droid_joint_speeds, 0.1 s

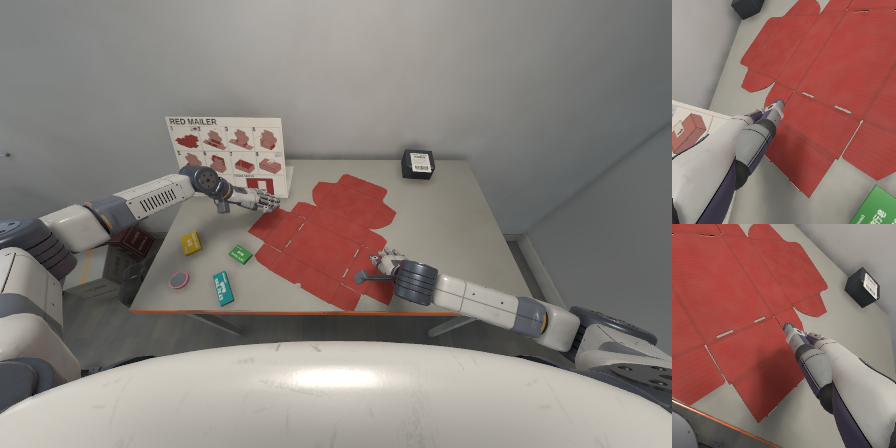R joints 21 45 -66 133 10 -90 76, 338 -140 872, -17 1 -99, 98 -6 -17, 28, tips 55 104 74, 26 141 100, 5 154 102, -18 145 97, -40 120 88. L joints 61 52 -83 79 90 -47 -33, 571 290 872, -10 14 -99, -59 79 17, 28, tips 55 -104 74, 26 -140 101, 4 -153 103, -18 -145 98, -40 -123 85. Torso joints 797. Base. Head 0 56. Camera 119 1 1496, 56 0 -83, 0 -100 0

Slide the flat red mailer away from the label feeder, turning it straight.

[0.02, 0.00, 0.02, -0.60, 0.04, 0.57, -0.14, 0.70, 0.000, 0.000, 0.000, 0.000, 0.000, 0.000, 0.000, 0.000, 0.000, 0.000, 0.000, 0.000, 0.000, 0.000, 0.000, 0.02, -0.56, -0.20, -0.82, 0.27, 0.19, -0.38, 0.70, 0.000, 0.000, 0.000, 0.000, 0.000, 0.000, 0.000, 0.000, 0.000, 0.000, 0.000, 0.000, 0.000, 0.000, 0.000, 0.003, 0.000, 0.000, 0.00, 0.00, 0.00]
